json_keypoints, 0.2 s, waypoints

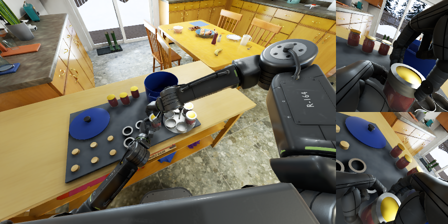R 456 16 129, -1 -1 -100, 74 67 -2, 48, tips 12 9 104, 20 69 105, 5 70 105, -8 36 47, -18 35 43. L 457 16 82, 55 -70 -46, -79 -62 0, 48, tips 12 -8 104, 20 -68 105, 5 -68 105, -8 -36 47, -18 -35 43. Base. Camera 128 -9 583, 61 -8 -79, -12 -99 0
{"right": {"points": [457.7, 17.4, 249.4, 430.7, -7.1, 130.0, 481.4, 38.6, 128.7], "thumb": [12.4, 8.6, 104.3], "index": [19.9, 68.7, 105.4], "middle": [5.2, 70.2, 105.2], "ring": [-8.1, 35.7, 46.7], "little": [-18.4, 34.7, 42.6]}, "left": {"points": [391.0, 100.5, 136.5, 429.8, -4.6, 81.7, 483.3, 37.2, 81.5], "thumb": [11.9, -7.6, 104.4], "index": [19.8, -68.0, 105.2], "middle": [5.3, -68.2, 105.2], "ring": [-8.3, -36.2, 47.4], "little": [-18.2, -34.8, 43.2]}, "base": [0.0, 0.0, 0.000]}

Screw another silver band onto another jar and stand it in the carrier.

{"right": {"points": [458.2, 17.1, 250.9, 432.5, 10.3, 130.9, 484.1, 23.1, 130.9], "thumb": [15.8, 47.6, 92.4], "index": [17.8, 48.9, 102.4], "middle": [5.5, 49.2, 99.3], "ring": [-8.2, 35.8, 46.6], "little": [-18.2, 34.7, 42.6]}, "left": {"points": [368.4, 79.4, 137.7, 439.7, -4.4, 83.1, 470.6, 38.5, 83.1], "thumb": [13.5, -22.7, 102.9], "index": [19.8, -64.2, 105.2], "middle": [5.3, -61.7, 104.0], "ring": [-8.4, -36.3, 47.2], "little": [-17.9, -34.8, 43.2]}, "base": [0.0, -0.1, 0.000]}
